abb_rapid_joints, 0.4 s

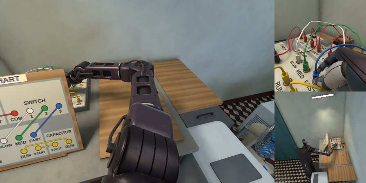R joints 20 81 -26 85 -91 32 -136, 523 -464 62, 39 50 -77, 80 -60 2, 1, tips 9 29 104, 14 47 105, 6 38 53, -9 36 47, -19 35 43. Torso joints 576. Base. Head -80 42. Camera 63 -85 484, 13 -73 -67, -98 -17 0
MoveAbsJ [20.3,81.4,-25.6,84.7,-91.0,31.9,-135.7], vmax, fine, tool0;
g_MoveTo 0.7;
Set_thumb [8.9,29.1,104.0];
Set_index [14.3,46.5,104.9];
Set_middle [5.6,38.2,52.5];
Set_ring [-8.8,36.4,47.1];
Set_little [-18.5,34.8,42.5];
Set_torso [576.3];
Set_base [0.0,0.0,0.0];
Set_head [-80.0,42.0];

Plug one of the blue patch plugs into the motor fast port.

MoveAbsJ [19.7,79.9,-26.2,83.6,-91.3,31.0,-136.7], vmax, fine, tool0;
g_MoveTo 0.5;
Set_thumb [15.9,58.1,90.0];
Set_index [19.1,19.8,90.1];
Set_ring [-9.1,35.8,46.9];
Set_little [-18.2,34.8,42.5];
Set_base [0.0,-0.1,0.0];
